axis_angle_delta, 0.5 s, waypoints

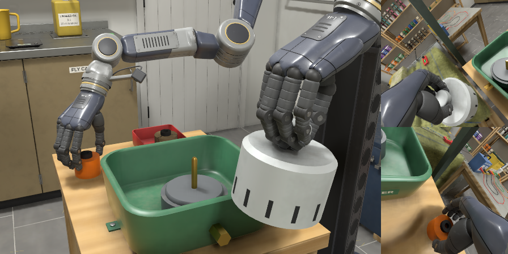R 671 -242 41, 0 1 -100, 95 30 0, 60, tips 15 11 124, 21 85 125, 4 87 125, -12 85 122, -27 83 111. L 692 249 240, 1 0 -100, -89 45 0, 23, tips 15 -29 123, 21 -66 125, 4 -67 125, -12 -62 122, -28 -64 110. Base. Camera 1094 458 415, -68 -64 -36, -68 73 0

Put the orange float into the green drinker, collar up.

right position: 0.0 0.0 0.0; rotation: -0.58 -0.52 0.63 0.6; gripper: 4.5; thumb: 0.0 0.6 0.0; index: 0.0 -0.7 0.0; middle: 0.0 -1.3 0.0; ring: 0.0 -1.1 0.0; little: -0.1 -0.4 -0.2
left position: 0.0 0.0 0.0; gripper: 0.8; thumb: 0.1 -1.7 -0.5; index: -0.1 0.9 -0.2; middle: 0.0 0.4 -0.2; ring: 0.0 0.0 0.0; little: 0.0 0.0 0.0
base: 0.0 0.0 0.0
